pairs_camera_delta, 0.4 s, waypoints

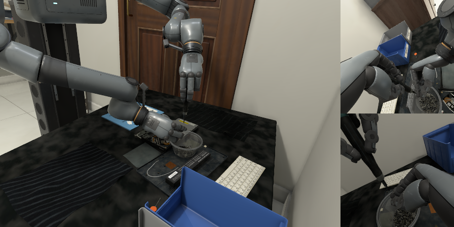R 41 57 708, 69 28 67, 55 39 -74, 0, tips 15 38 124, 24 49 124, 6 44 74, -13 40 66. L 50 -55 661, -2 91 40, 4 -40 91, 7, tips 16 -34 123, 24 -57 124, 6 -59 124, -14 -43 56. Base. Camera 960, 7 -90 -44

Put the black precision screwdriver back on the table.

R: rotation rx=-0.3 ry=-0.1 rz=+0.0 thumb thumb_x=+1 thumb_y=+3 thumb_z=-1 index index_x=+0 index_y=+1 index_z=+0 middle middle_x=+0 middle_y=+0 middle_z=-1 ring ring_x=+0 ring_y=+0 ring_z=+0 | L: position x=+0 y=+0 z=+0 rotation rx=-0.1 ry=+0.4 rz=-0.1 grip=-7 thumb thumb_x=+6 thumb_y=-36 thumb_z=-18 index index_x=-1 index_y=+17 index_z=-8 middle middle_x=+0 middle_y=+21 middle_z=-13 ring ring_x=+0 ring_y=+0 ring_z=+0 | base forward=+0 left=+1 turn_left=+0.0
